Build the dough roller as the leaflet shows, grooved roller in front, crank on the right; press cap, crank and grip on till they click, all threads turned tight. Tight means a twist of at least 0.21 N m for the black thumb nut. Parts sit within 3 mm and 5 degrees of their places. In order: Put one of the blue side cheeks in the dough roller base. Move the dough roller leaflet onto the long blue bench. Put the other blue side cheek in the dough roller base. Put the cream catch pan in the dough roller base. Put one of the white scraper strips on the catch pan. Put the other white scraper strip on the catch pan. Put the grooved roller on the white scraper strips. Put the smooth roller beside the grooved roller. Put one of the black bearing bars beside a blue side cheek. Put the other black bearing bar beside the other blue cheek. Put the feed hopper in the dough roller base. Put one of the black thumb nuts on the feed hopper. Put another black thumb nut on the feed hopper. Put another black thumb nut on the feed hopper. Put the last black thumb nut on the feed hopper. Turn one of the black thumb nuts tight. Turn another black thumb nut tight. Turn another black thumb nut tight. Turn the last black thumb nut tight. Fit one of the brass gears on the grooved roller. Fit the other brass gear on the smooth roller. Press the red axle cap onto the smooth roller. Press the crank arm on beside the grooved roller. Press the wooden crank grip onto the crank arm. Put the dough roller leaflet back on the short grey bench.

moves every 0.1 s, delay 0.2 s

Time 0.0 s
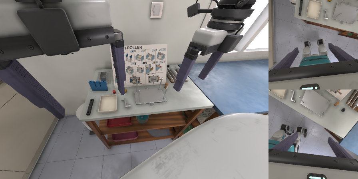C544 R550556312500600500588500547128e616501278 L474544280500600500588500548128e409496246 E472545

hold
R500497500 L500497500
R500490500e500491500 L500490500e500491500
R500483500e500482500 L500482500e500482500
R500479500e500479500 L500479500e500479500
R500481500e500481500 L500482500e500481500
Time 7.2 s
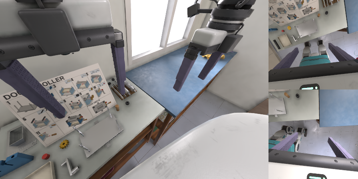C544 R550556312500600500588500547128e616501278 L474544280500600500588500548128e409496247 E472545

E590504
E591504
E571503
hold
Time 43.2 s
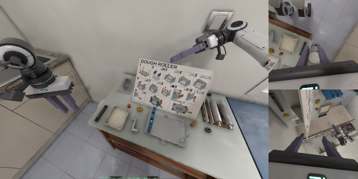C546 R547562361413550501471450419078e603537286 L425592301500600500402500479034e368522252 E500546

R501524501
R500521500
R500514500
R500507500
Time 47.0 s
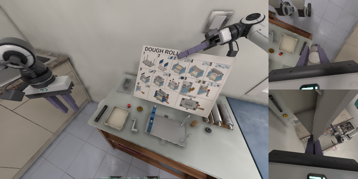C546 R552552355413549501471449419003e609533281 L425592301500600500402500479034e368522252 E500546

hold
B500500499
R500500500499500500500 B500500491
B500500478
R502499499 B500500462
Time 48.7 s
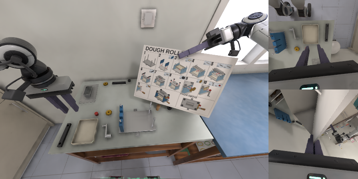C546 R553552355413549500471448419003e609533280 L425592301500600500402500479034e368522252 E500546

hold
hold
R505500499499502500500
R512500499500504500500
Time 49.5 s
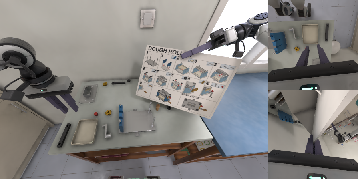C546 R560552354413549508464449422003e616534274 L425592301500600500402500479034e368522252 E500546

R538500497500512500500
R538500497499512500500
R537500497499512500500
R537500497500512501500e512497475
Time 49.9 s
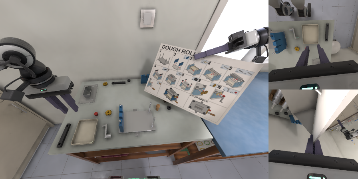C546 R576553353416549525450449430003e624536262 L425592301500600500402500479034e368522252 E500546

R538500497500512501500e512499475
R539500497499512500500e509501478
R538501497499512500500
R538500497500513500500
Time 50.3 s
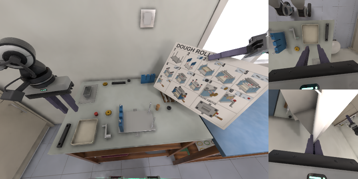C546 R593554352423549540437449441003e630536252 L425592301500600500402500479034e368522252 E500546

R539500496500513500500
R539499496500512501500
R538500497499512501500
R538500497499513500500
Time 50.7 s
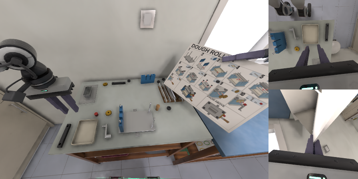C546 R611554351432549555427449455003e633536243 L425593301500600500402500479034e368523252 E500546

R539501496500512500500
R538503496500512501500
R536508496500511501500
R534513497500509500500
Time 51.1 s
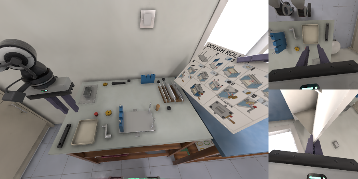C546 R628555350444549567420449470003e634536238 L425593301500600500402500479034e368523252 E500546

R530518497500507500500
R527521497499506500500
R520521497499505500500
R511520498
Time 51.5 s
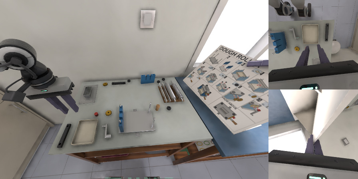C546 R643562348453548574416449480003e635537235 L425593301500600500402500479034e368523252 E500546

R504518499
R500516500
R499513500
R500509499
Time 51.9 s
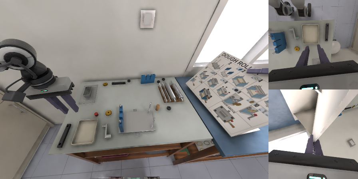C546 R647571348456549575416449483003e635539235 L425593301500600500402500479034e368523252 E500546

R500504499500501501500
R500503500
R499501500500500501500
hold
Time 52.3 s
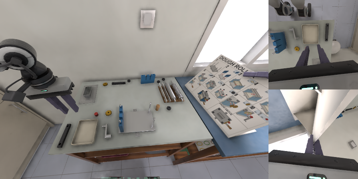C546 R647574348456549575415449484003e635539235 L425593301500600500402500479034e368523252 E500546

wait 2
R500501500
R500502500
R500503500
hold
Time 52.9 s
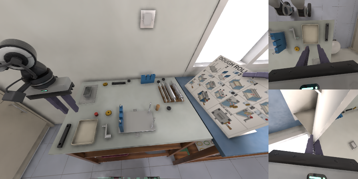C546 R647575348456550575415449484003e635539235 L425593301500600500402500479034e368523252 E500546

hold
R501501500
R501500500501500501540
R500500500501500501540
R500500500501500501540
R500500500501500501540
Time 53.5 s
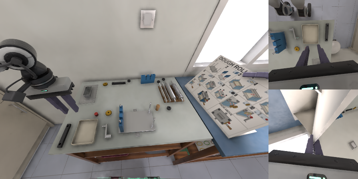C546 R647575348456550575415449484003e635539235 L425593301500600500402500479034e368523252 E500546

R500500500501500501540
R500500500501500500540
R500500500500500500535
hold
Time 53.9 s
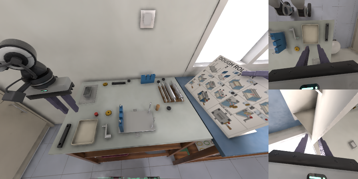C546 R647575348456549575416449483055e635539235 L425593301500600500402500479034e368523252 E500546

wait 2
R500499500
R500495500
R500490500
R500482500
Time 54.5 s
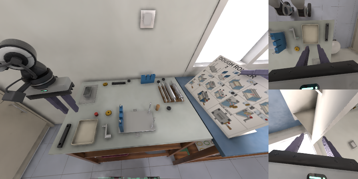C546 R647575348456549575416449484078e635539235 L425593301500600500402500479034e368523252 E500546

R500475500500500499500
R498473500
R496475499
R495481499
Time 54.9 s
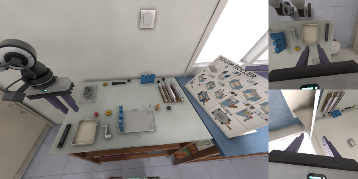C546 R647566348456549575415450484078e635538235 L425593301500600500402500479034e368523252 E500546

R496488499
R498494500
hold
hold
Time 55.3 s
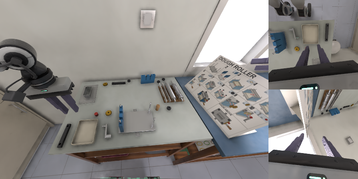C546 R646558347456549575415450484078e635537234 L425593301500600500402500479034e368523252 E500546

hold
hold
R499500501
hold
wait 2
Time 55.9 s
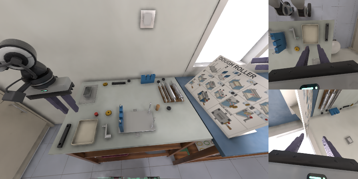C546 R645558348456549575415450484078e635537235 L425593301500600500402500479034e368523252 E500546

R496498499501499498500
R489496500503496494540
R476494504506492485540
R461493510509487476540
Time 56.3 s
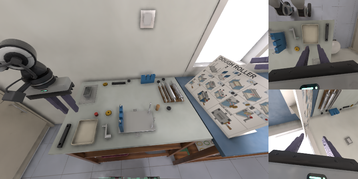C546 R643557348456550575414454480078e635537233 L425593301500600500402500479034e368523252 E500546

R450493515511483470540
R446495518512480467540
R444497520512478466523
R443498520511478466500
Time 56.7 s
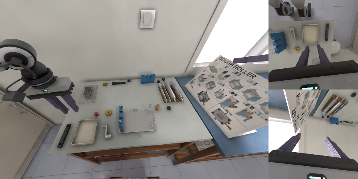C546 R622555354461556573411499454124e635536233 L425593301500600500402500479034e368523252 E500546

R443499520511477466500e494499528
R444500520510476467500e492496532 Le500498499
R444502519509476467500
R444502519509476467500
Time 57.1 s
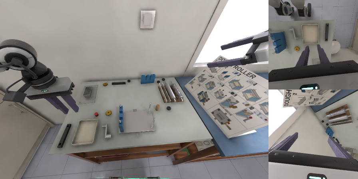C546 R597555363467563570446548431128e632536245 L425593301500600500402500479034e368522252 E500546

R444505519508475468500
R445508519507474469500
R445513519506473469500
R447519519506473469500e471493539
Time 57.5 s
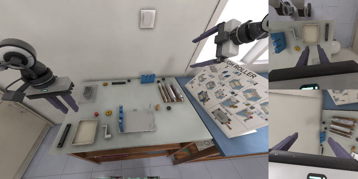C546 R572556371473569567506571429128e624534263 L425593301500600500402500479034e368522252 E500546

R450526518505473469500
R454532516505472469500
R459540514504471470500
R463545513503470471500
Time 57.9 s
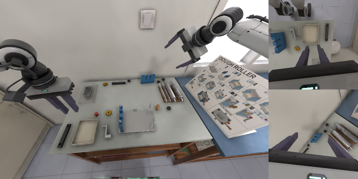C546 R549568379481575563565558451128e610533280 L425593301500600500402500479034e368522252 E500546

R467548512503470471500e467506523
R470551511502470472500e467507520
R474548512501473476500
R479543512501477480500
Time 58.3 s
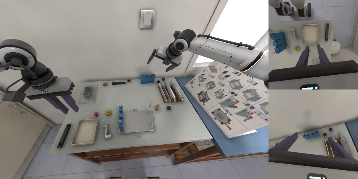C546 R534589384487580558597521492128e594536291 L425593301500600500402500479034e368522252 E500546

R487531510501485487500
R494518507500494494500
R498507503
R499502501500500500500
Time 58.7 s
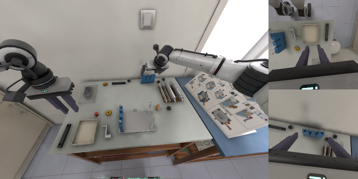C546 R527604389491582556599500516128e583541295 L425593301500600500402500479034e368522252 E500546

R501500500
hold
R501501501
R500504504
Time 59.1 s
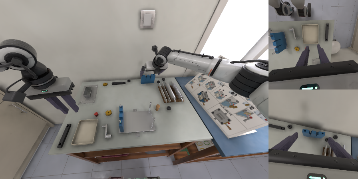C546 R527604389491582556599499516128e583541295 L425593301500600500402500479034e368522252 E500546

R499509508
R498517514501500501500
R497524519
R498526519
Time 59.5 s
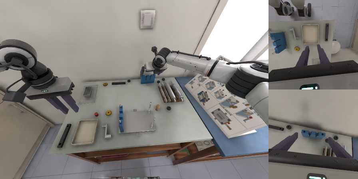C546 R526609393491582556599500516128e580544296 L425593301500600500402500479034e368522252 E500546

R498524517
R498517512
R499509507
R500503503
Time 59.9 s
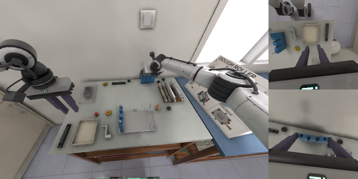C546 R526619400490582556599500516128e569550298 L425593301500600500402500479034e368522252 E500546

hold
hold
hold
hold
hold
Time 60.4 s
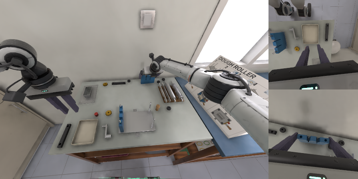C546 R525620401490582557599500516128e568551298 L425593301500600500402500479034e368522252 E500546

R500499500
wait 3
R500500500500500500460
R500500500500500500460
R500500500500500500460
R500500500500500500460
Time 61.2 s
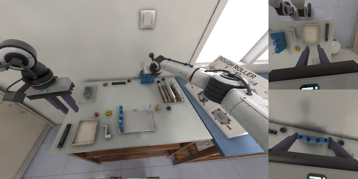C546 R525619401490582557599500516128e568551298 L425593301500600500402500479034e368522252 E500546

R500500500500500500490
R500500500500500500490
R500500500500500500490
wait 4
R500494499500499500500
R500485496499497499500
R499469490498492499500e517480501
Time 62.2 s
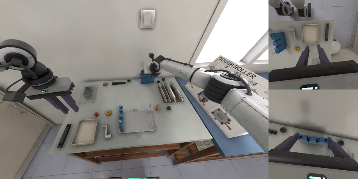C546 R525619400490582557599500516120e569551298 L425593301500600500402500479034e368522252 E500546

R497456482497486498500
R498452473496481497500
R496452465495477497500
R495457458495474497500
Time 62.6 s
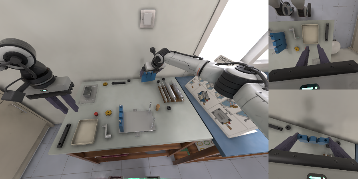C546 R525605394484584551595498532120e579541297 L425592301500600500402500479034e368522252 E500546

R495462451496473498500
R496471445497474499500e532488486
R496479442497474500500e532491483
R495486439497473501500e531499482
